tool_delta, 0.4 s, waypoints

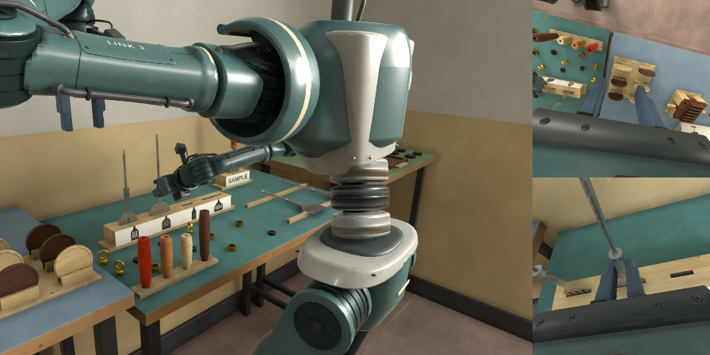R -284 384 1059, -65 50 57, 66 0 75, 13. L -301 121 660, 0 100 0, -66 0 -75, 42. Base. Camera 502, 1 30 95, 100 -4 0

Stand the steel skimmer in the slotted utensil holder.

R500500500499500500529 L500500500 B500500500
